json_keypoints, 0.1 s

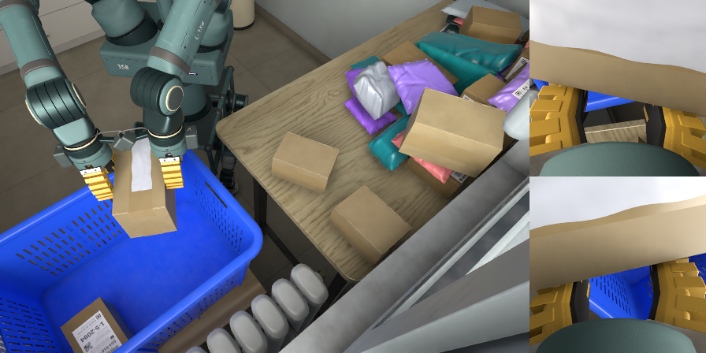R 678 82 420, 13 13 -98, 94 31 16, 51. L 634 208 419, 16 -2 -99, -94 -32 -15, 49. Camera 1010 446 1021, -54 -6 -84, -13 99 1
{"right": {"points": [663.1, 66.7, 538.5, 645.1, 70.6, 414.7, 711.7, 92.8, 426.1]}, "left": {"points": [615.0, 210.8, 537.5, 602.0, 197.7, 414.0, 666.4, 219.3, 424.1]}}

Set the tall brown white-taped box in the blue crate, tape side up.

{"right": {"points": [681.5, 42.0, 524.5, 664.8, 47.7, 400.9, 729.7, 67.1, 412.1]}, "left": {"points": [642.3, 172.9, 524.8, 630.8, 158.5, 401.3, 695.8, 177.7, 412.1]}}
